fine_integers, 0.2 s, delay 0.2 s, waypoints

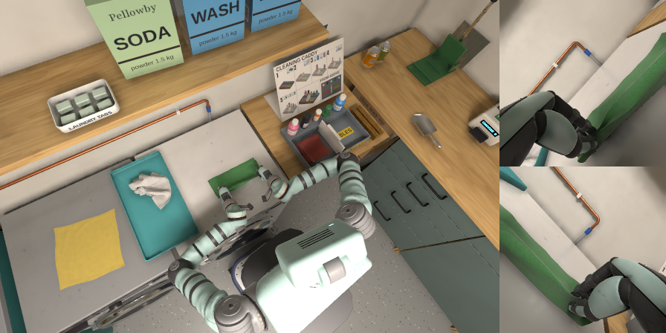R 453 -181 37, 38 -4 -93, 92 -9 38, 0, tips 13 31 105, 19 41 105, 4 40 105. L 473 12 35, 38 -4 -93, -92 10 -38, 0, tips 12 -28 105, 19 -39 104, 3 -41 106. Base. Camera 130 175 1234, 29 -26 -92, -59 -81 4
45259,-18125,3667,21015,18975,3736,0,1293,3051,10495,1940,4053,10503,378,3968,10547,47307,1227,3538,-19056,21190,-4116,0,1215,-2770,10480,1864,-3898,10449,302,-4149,10581,0,0,0

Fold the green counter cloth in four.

43877,-17973,2489,20767,18748,4071,0,1350,4315,10112,1703,3221,10140,403,3663,10388,45920,1291,2376,-18845,20949,-4503,0,1318,-4089,10085,1699,-3232,10189,350,-3751,10390,0,-20,0
